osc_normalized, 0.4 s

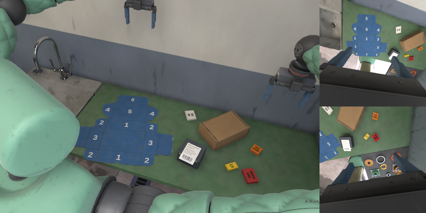R 640 -600 528, 0 0 -100, 0 -100 0, 110. L 889 29 604, 0 0 -100, 0 -100 0, 110. Base. Camera -113 -320 1111, 70 16 -70, 27 -96 4

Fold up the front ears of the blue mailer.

[-0.003, 0.008, 0.007, -0.004, -0.002, 0.000, -0.27, -0.101, 0.072, -0.136, -0.004, -0.003, 0.014, -0.27, -0.004, 0.006, 0.003]
